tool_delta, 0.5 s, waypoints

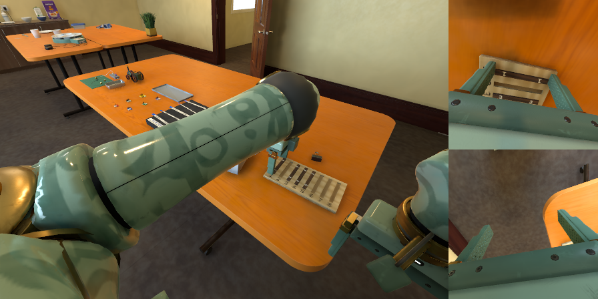R 224 337 111, 1 100 -1, -66 1 75, 110. L 181 462 501, 1 100 0, 62 -1 79, 89. Camera 1224, 0 63 78, 100 0 0

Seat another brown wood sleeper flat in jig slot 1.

R500500500 L502499498500500500515
